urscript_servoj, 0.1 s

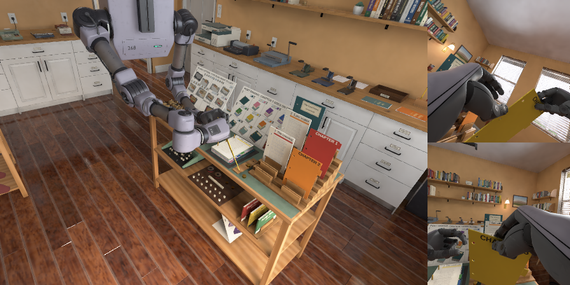R joints 47 -15 50 73 -89 -50, 560 125 350, -41 68 -60, 33 73 60, 0, tips 15 41 124, 21 53 125, 5 51 126, -12 43 56, -28 40 50. L joints -20 -3 97 -151 -37 -151, 460 188 311, 98 -22 -3, -20 -81 -55, 21, tips 15 -30 125, 22 -65 125, 5 -65 126, -11 -40 66, -27 -38 59. Torso joints 628. Base. Camera 1229 -410 867, -66 49 -56, 55 83 8
servoj([0.8215, -0.2615, 0.8716, 1.2667, -1.5515, -0.8719]) # right
rq_move(255) # right
set_thumb([0.015, 0.041, 0.124]) # right
set_index([0.021, 0.053, 0.125]) # right
set_middle([0.005, 0.051, 0.126]) # right
set_ring([-0.012, 0.043, 0.056]) # right
set_little([-0.028, 0.040, 0.050]) # right
servoj([-0.3512, -0.0463, 1.6855, -2.6412, -0.6403, -2.6281]) # left
rq_move(200) # left
set_thumb([0.015, -0.030, 0.125]) # left
set_index([0.022, -0.065, 0.125]) # left
set_middle([0.005, -0.065, 0.126]) # left
set_ring([-0.011, -0.040, 0.066]) # left
set_little([-0.027, -0.038, 0.059]) # left
set_torso([0.628])
set_base([0.000, 0.000, 0.0000])

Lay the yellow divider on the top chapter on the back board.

set_thumb([0.019, 0.065, 0.112]) # right
set_index([0.020, 0.038, 0.119]) # right
set_middle([0.005, 0.041, 0.120]) # right
set_ring([-0.012, 0.042, 0.056]) # right
set_little([-0.027, 0.040, 0.051]) # right
servoj([-0.3494, -0.0657, 1.7011, -2.6047, -0.5932, -2.6592]) # left
set_thumb([0.015, -0.029, 0.125]) # left
set_index([0.023, -0.065, 0.125]) # left
set_little([-0.027, -0.037, 0.059]) # left
set_base([0.000, 0.000, 0.0004])
